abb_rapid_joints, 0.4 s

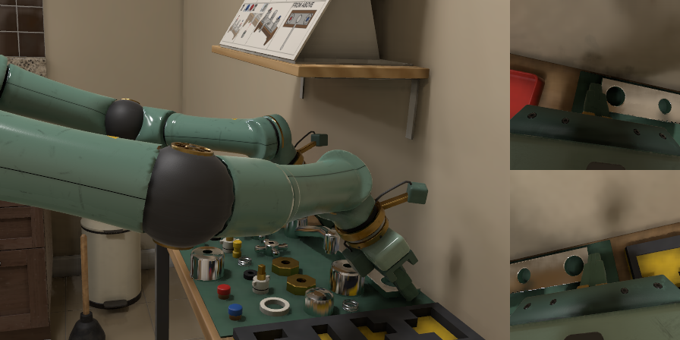R joints 93 27 -91 67 -143 63 36, 750 -196 16, 62 0 -79, 0 -100 -1, 0. L joints 82 10 -68 59 58 -79 -109, 752 88 20, 62 0 -79, 0 -100 0, 0. Torso joints 227. Base. Camera 292 -846 385, 31 92 -25, 95 -31 4
T_ROB_R: MoveAbsJ [92.9,27.3,-91.5,67.2,-142.6,63.1,35.7], vmax, fine, tool0;
T_ROB_R: g_MoveTo 0.0;
T_ROB_L: MoveAbsJ [82.0,9.9,-68.3,58.5,57.6,-78.5,-109.1], vmax, fine, tool0;
T_ROB_L: g_MoveTo 0.0;
Set_torso [226.9];
Set_base [0.0,0.0,0.0];

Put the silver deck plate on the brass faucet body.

T_ROB_R: MoveAbsJ [93.0,26.3,-91.6,66.8,-142.9,63.5,36.1], vmax, fine, tool0;
T_ROB_L: MoveAbsJ [82.3,8.8,-68.4,57.5,57.3,-78.5,-108.9], vmax, fine, tool0;
Set_base [-0.1,0.2,0.0];
